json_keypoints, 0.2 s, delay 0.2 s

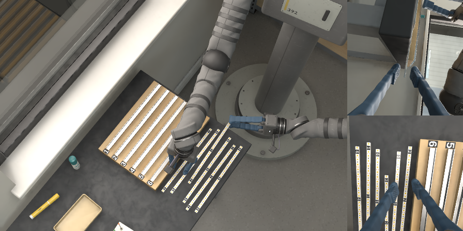R 697 -180 47, 15 1 -99, 8 -100 0, 32. L 437 -85 1, 34 -94 -6, -1 -7 100, 25. Camera 1181 24 1926, -32 -16 -93, -45 89 1
{"right": {"points": [678.8, -181.0, 165.8, 695.4, -154.0, 47.2, 699.3, -205.5, 47.3]}, "left": {"points": [396.3, 27.5, 8.2, 436.8, -86.7, 23.0, 437.1, -83.6, -21.4]}}

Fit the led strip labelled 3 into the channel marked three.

{"right": {"points": [682.0, -184.3, 166.2, 696.6, -157.2, 47.4, 701.1, -208.7, 47.4]}, "left": {"points": [397.8, 25.6, 8.1, 438.4, -87.7, 10.6, 438.6, -86.4, -9.4]}}
